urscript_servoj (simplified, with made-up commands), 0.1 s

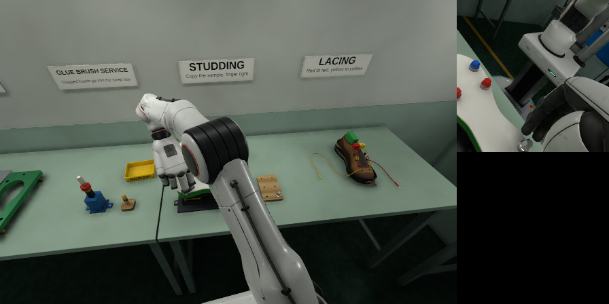R joints -22 42 69 -47 135 134, 556 186 146, 0 0 -100, -95 -30 0, 25, tips 21 43 176, 33 89 179, 9 91 178, -14 57 88, -31 56 79. Torso joints 538. Base. Camera 24 139 761, 73 -17 -67, -22 -97 0
servoj([-0.3790, 0.7270, 1.2046, -0.8290, 2.3514, 2.3421])
rq_move(208)
set_thumb([0.021, 0.043, 0.176])
set_index([0.033, 0.089, 0.179])
set_middle([0.009, 0.091, 0.178])
set_ring([-0.014, 0.057, 0.088])
set_little([-0.031, 0.056, 0.079])
set_torso([0.538])
set_base([0.000, 0.000, 0.0000])

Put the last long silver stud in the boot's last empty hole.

servoj([-0.3796, 0.7243, 1.2016, -0.8362, 2.3619, 2.3355])
rq_move(213)
set_thumb([0.021, 0.044, 0.176])
set_index([0.034, 0.089, 0.178])
set_middle([0.009, 0.089, 0.178])
set_ring([-0.014, 0.057, 0.092])
set_little([-0.030, 0.056, 0.080])
set_base([0.000, 0.000, 0.0001])
